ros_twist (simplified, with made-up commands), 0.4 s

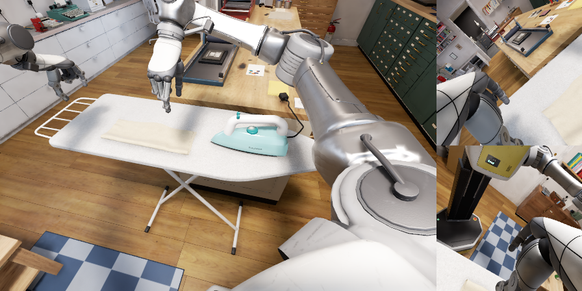R 581 -183 1118, 7 0 -100, -65 75 -5, 38, tips 12 13 134, 16 88 136, 7 47 80, -11 44 71. L 886 59 1071, 13 -4 -99, -65 75 -11, 45, tips 12 -9 134, 16 -93 135, 7 -47 80, -11 -44 71. Camera 126 -44 1416, 58 -37 -72, -53 -85 0

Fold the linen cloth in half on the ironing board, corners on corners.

finished: true
